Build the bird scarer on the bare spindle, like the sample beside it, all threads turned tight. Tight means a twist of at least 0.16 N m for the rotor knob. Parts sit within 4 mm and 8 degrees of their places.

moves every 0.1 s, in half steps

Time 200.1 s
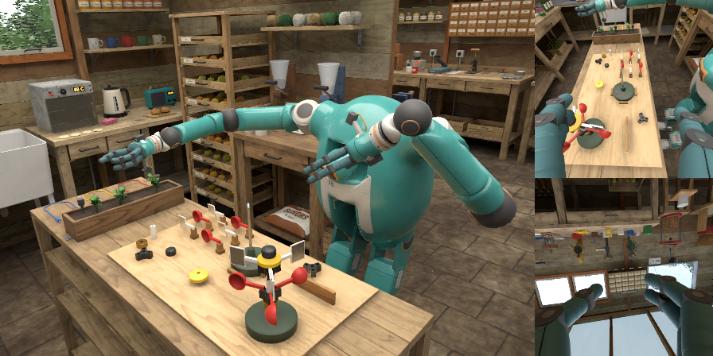C521 R377593540438512423577496437054t500464645i512534646m488534646e459585644 L534577474441562552572511568126t500575645i512426647m488426647e620595451

R488526534516520463500e502468510
R491508533513520460500e499462502
R490484535511520459500e497458496
R487464536510520461500
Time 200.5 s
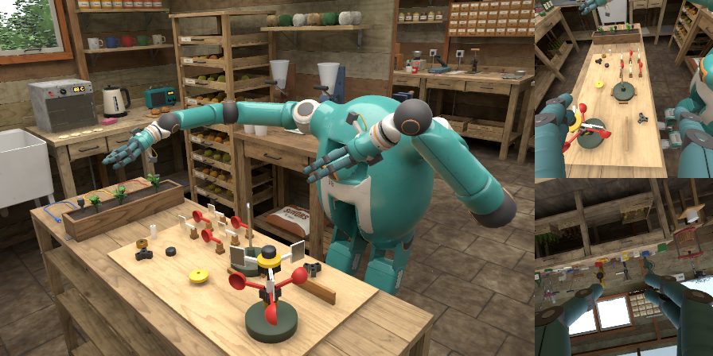C521 R375593548434538435564482425054t500464645i512534646m488534646e459578645 L534577474441562552572511568126t500575645i512426647m488426647e620595451

R490450535513518464500
R492440539515514469500
R498448541519506476500
R501456543525500481500e499460479
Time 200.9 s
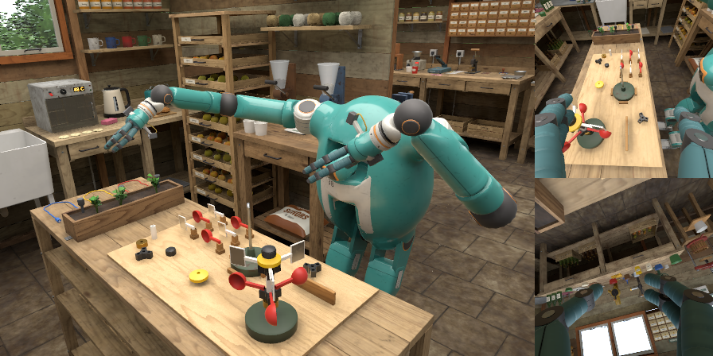C521 R374582557440559446554480418054t500464645i512534646m488534646e458570641 L534577474441562552572512568126t500575645i512426647m488426647e620595451

R506462547530492484500e499458479
R509468549531484486500e499464479
R513484546530480488500e498472481
R516480541527478491500e503472486
